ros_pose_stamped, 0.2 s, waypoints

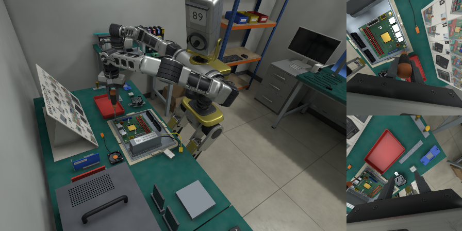R 341 -331 220, 0 0 -100, -50 -87 0, 52. L 450 -106 193, 0 0 -100, 81 -59 0, 28. Base. Camera 677 675 777, -47 -60 -64, -84 52 13
right_pose: {position: {x: 0.3412, y: -0.3305, z: 0.2197}, orientation: {x: 0.966, y: -0.257, z: 0.000, w: 0.001}}
right_gripper: {position: 0.0521}
left_pose: {position: {x: 0.4503, y: -0.1065, z: 0.1930}, orientation: {x: -0.892, y: -0.453, z: -0.002, w: 0.001}}
left_gripper: {position: 0.0285}
base: {forward: 0.0000, left: 0.0000, turn_left: 0.000}

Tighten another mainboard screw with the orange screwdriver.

right_pose: {position: {x: 0.3411, y: -0.3305, z: 0.2196}, orientation: {x: 0.966, y: -0.257, z: 0.000, w: 0.001}}
left_pose: {position: {x: 0.4506, y: -0.1063, z: 0.1880}, orientation: {x: -0.905, y: -0.425, z: -0.002, w: 0.001}}
left_gripper: {position: 0.0186}
